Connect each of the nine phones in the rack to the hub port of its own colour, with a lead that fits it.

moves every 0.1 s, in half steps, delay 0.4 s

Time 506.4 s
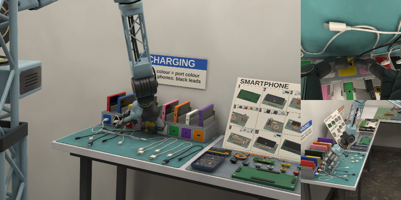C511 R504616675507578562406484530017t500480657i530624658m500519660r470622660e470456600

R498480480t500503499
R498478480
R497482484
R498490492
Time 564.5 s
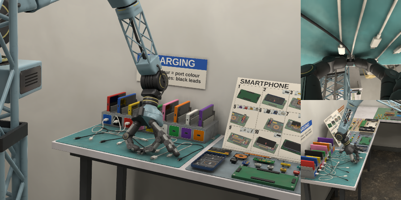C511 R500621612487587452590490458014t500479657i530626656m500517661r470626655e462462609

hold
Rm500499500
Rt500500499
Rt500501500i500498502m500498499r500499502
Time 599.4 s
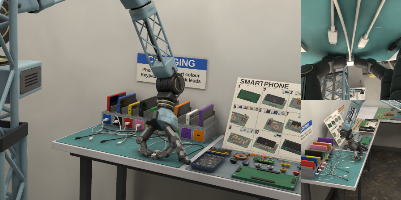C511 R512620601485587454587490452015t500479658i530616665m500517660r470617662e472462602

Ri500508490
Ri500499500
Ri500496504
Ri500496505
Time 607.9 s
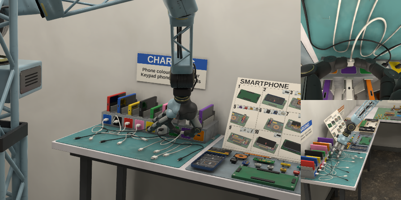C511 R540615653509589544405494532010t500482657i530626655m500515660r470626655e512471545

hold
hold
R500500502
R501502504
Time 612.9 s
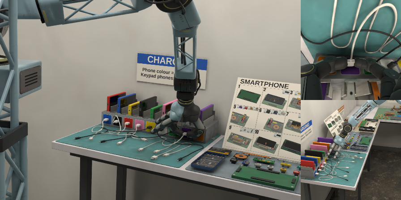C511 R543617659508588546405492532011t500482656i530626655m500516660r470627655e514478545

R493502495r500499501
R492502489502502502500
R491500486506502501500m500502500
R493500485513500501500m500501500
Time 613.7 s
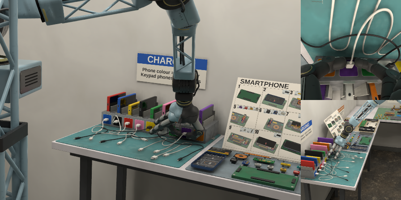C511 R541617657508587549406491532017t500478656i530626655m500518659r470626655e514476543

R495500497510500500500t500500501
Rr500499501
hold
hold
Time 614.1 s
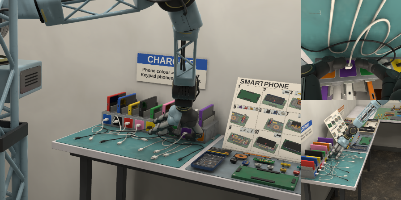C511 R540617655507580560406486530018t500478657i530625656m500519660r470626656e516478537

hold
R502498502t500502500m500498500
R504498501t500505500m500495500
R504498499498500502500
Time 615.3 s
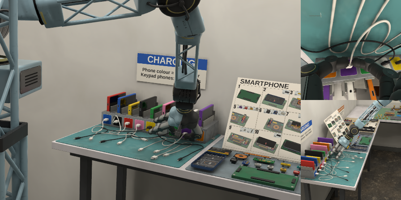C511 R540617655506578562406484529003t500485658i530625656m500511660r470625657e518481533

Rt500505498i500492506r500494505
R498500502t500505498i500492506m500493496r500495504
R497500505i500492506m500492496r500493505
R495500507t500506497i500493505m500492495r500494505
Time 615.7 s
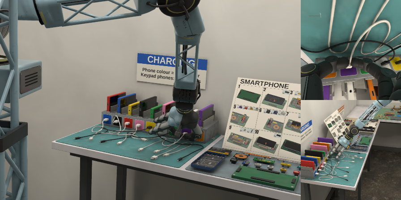C511 R540617655506578562406484529000t500485658i530622659m500508660r470623658e518481533

R496500511i500494504m500491495r500494505
R499500515i500495503m500490494r500495503
R501498516t500507497i500496503r500499500
R502498520i500496502m500489494r500501499
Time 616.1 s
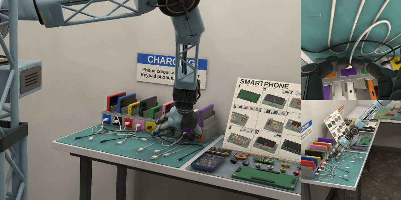C511 R540617655506578562406484530000t500486657i530612667m500508660r470615664e517481534

R503498522i500496502m500488494r500496503
R503498524t500508497m500488494r500493504
R500498529i500496502m500487493r500494504
Rt500508497i500496502r500497502
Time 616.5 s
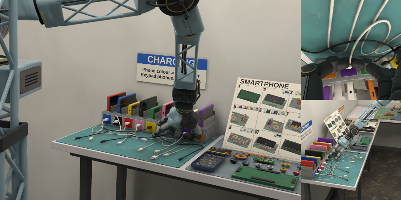C511 R540617655506578562406484530000t500486656i530607670m500508659r470611668e517481535

Rt500508497i500495502m500487493r500495502
Rt500509497i500496502m500486492r500496502
R501498522i500496502r500496502
Ri500497502r500495502
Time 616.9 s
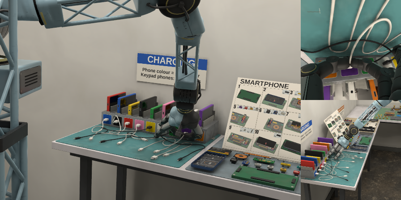C511 R541617656507578562406484530000t500487655i530603672m500507658r470606671e518482535

hold
R499498523i500498501
R498498519t500505499i500506497m500492496r500507497
R495498515t500497501i500517490m500503500r500519489
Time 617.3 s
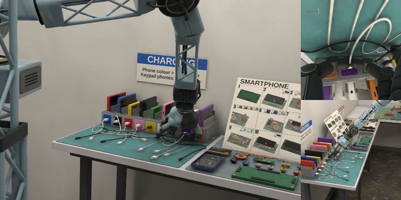C511 R541617656507578562406484531000t500487655i530598674m500507658r470602673e517482535

R495498513t500492502i500527483m500512502r500518489
R494498509t500491502m500513502r500516489
R495498507t500491504m500511502r500513490
R496500503t500493504i500505496m500504501
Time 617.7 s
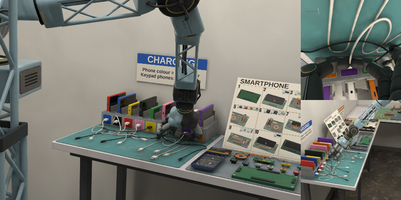C511 R541617656507578562406484530000t500487655i530597675m500507658r470598675e517481535

R498498498t500495503
R500492492
R501484485t500498501
R498480480t500501500
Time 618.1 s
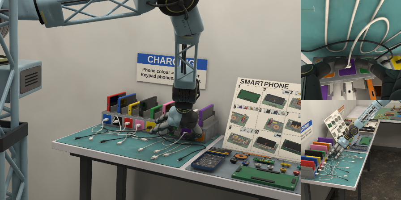C511 R540617657506578562406484530018t500479657i530623658m500520660r470622659e517481536

R496480480t500503499
R495482485
hold
hold
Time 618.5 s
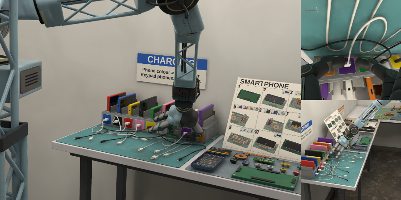C511 R540615655506578562406484529022t500475659i530625657m500520660r470624657e517478533

R500500500
hold
hold
hold
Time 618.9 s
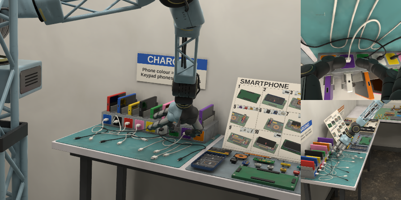C511 R539612652506578562406484529019t500478658i530625657m500520660r470624657e517476531

R496492489
R490484473
R486480462498510509500
R481484457492522520500
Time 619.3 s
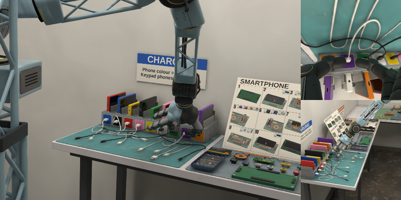C511 R539612652506578562406484529019t500478658i530625657m500520660r470624657e517476530

R478484456486534530500
R478484454483544534500
R476486452481550537500
R474488454479552535500
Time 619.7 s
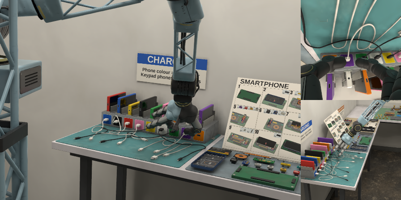C511 R537609646506579561408480535019t500478658i530625657m500520660r470624657e515468528

R476490456476554534500
R477490460476556534500e473458528
R478492462476558530500e472460532
R480494461475560528500e470460541
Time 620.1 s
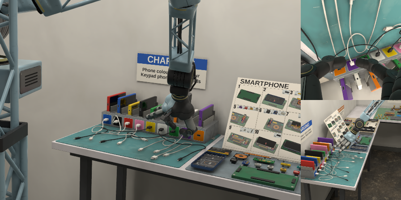C511 R532606635503587549433466566019t500478658i530625657m500520660r470624657e510456530

R478494466477560525500
R481496467476560521500
R483496467473562518500
R481496469471564516500
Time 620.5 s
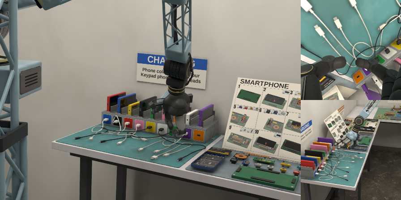C511 R528604627500594535470467589019t500478658i530625657m500520660r470624657e505449535

R482496471472564514500
R484498471472564512500
R484498473471564508500
R482498475470564504500
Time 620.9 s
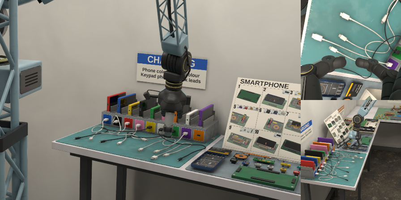C511 R523603618497599517525485596019t500478658i530625657m500520660r470624657e496440549

R482500475469564500500e458500570
R487502476469566498500
R487504478469566496500
R488504480466564493500
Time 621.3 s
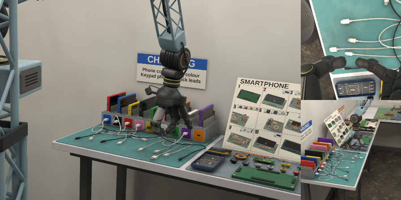C511 R519602612492600500569505573019t500478658i530625657m500520660r470624657e487436563

R488506482465562489500
R488508484467562487500
R489512486466562485500e464536571
R491516488465560481500e467544568
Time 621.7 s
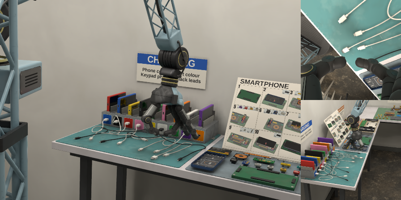C511 R516603606489598482595516528019t500478658i530625657m500520660r470624657e478438578

R494520491467552480500e469548564
R494522493474542483500e473548557
R497524495483528489500
R499524496491514494500
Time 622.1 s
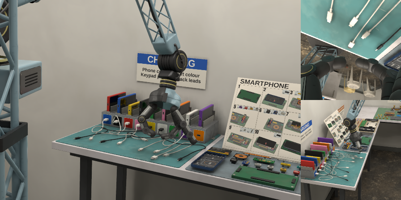C511 R514604602485592465597507477019t500478658i530625657m500520660r470624657e471446593

R500516498
hold
hold
hold
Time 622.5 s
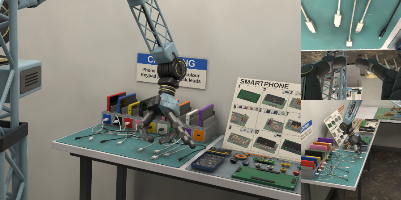C511 R513609601483587454587491451019t500478658i530625657m500520660r470624657e468454601

R498506500
R498514500
R500526500
R500532500
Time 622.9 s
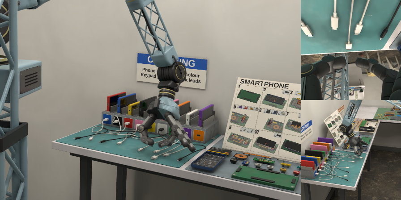C511 R513610601483587454586490450019t500478658i530625657m500520660r470624657e467455602

R500534500
R500530498
R500524500
R500518500
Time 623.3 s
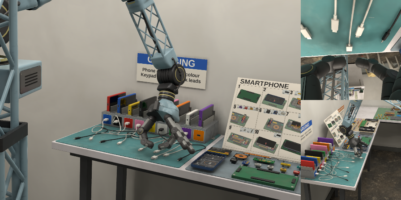C511 R513614601483587454586490451019t500478658i530625657m500520660r470624657e469459603

hold
R500502500
hold
hold
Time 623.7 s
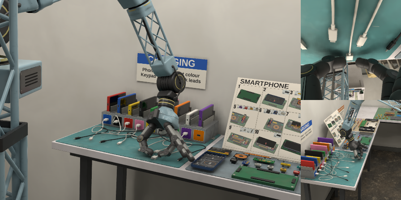C511 R513620601483587454586490451019t500478658i530625657m500520660r470624657e470463605

Rt500502501m500496500
R500500500t500503501m500495500
Rt500503501m500495500
Rt500504500m500495500
Rt500504500m500495500
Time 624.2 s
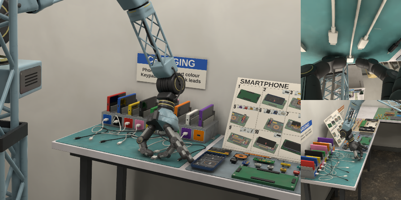C511 R513621601483587454586491451018t500479657i530625657m500519660r470624657e470463605

Rt500504500m500495500
Rt500500499m500497498
Rt500502498i500497503m500494496r500497502
R500502498i500494505m500493495r500494505
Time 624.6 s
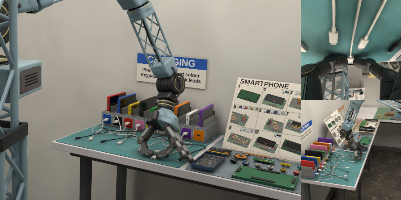C511 R513621601483587454586491451009t500482658i530625657m500514661r470624657e470463605

R500498498t500505498i500493506m500491496r500493506
R500490500t500506498i500493506m500491496r500492506
R498480502i500492506m500491495r500492506
R494466509t500505497i500492506m500493496r500492506
R488460519500502500500t500504498i500494504m500494497r500492505
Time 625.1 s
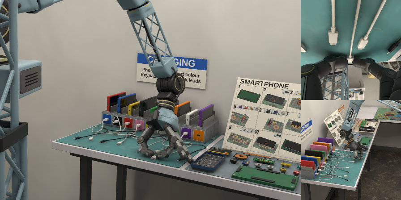C511 R513621601483587454586491451009t500481658i530621660m500513660r470620661e470463605

R479468535500506500500i500493504r500492505
R471482545500510500500
R468494552500512500500t500505497i500494504r500494503e489502508
R468498552502510500500i500492504m500492496r500494503
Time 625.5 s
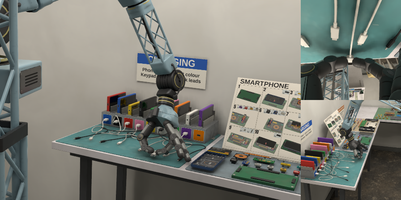C511 R512617602483587454586490451008t500481658i530613667m500513661r470612667e468460604

R471502549502510502500t500506496m500491495r500494503
R471504547500508502500t500505497m500492496r500494503
R479506535500506500500t500504498i500495502m500494497
R486504521500504500500i500497501r500498501
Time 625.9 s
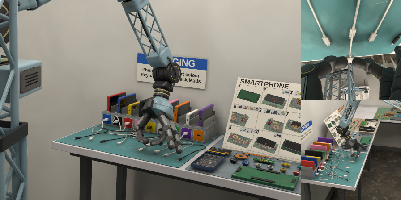C511 R506612612480587455583490444008t500481658i530605671m500513661r470603672e464458606

R494502509i500499501
Ri500501500
hold
hold
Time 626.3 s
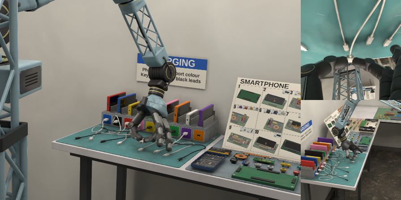C511 R501613620478587457580491440008t500481658i530598675m500513661r470597675e462460609

Ri500508496r500508496
hold
Ri500508496r500508496
Ri500507495r500507496
Ri500507495r500507495
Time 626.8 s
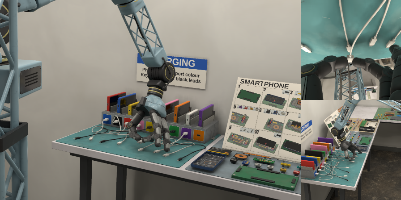C511 R500613622477587457579491440008t500481658i530598675m500513661r470597676e462460609

Ri500507495r500507495
Ri500507495r500507495
Ri500507495r500507495
hold
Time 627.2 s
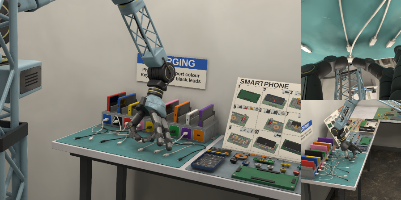C511 R500613622477587457579491440008t500481658i530608670m500513661r470607670e462460609

hold
R500504498
R498510498502500500500
R498518498
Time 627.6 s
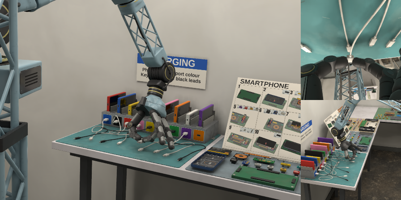C511 R500613622477587457579491440008t500481658i530616664m500513661r470615664e462460609

R498522498502500502500
R498524498
R500520498
R498512500
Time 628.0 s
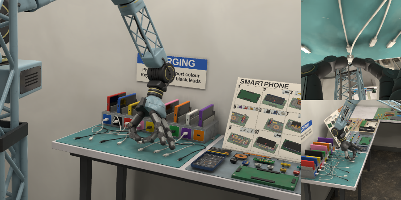C511 R500614622478588458579491440008t500481658i530618663m500513661r470617663e462461609

hold
hold
hold
hold
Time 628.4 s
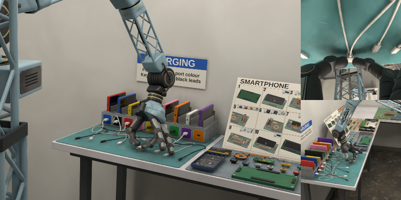C511 R500619621477588458579492440008t500482658i530618663m500513661r470617663e463464610

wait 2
R500504498t500502499i500503497m500497499r500503497
R500506498t500500501i500501500m500499500r500501500
R500508500t500499500i500499500m500501500r500499500
R500510500
R500508500498498500500t500498500m500502500r500498501
R500506500t500498500
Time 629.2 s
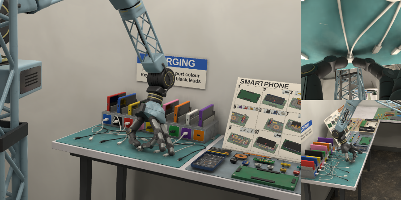C511 R500619621477588458579492440009t500481658i530619661m500513660r470618662e463464610

R500506500498498502500t500497500i500500501m500503500
Rt500497500i500501500
Ri500498502
Rt500499500
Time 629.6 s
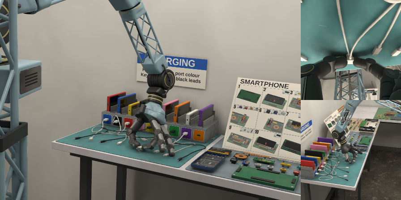C511 R500620621477588458580492440012t500480658i530618662m500515660r470616663e463465610

Rt500502500m500499500
Ri500498502m500499500
Ri500498502
Ri500497502
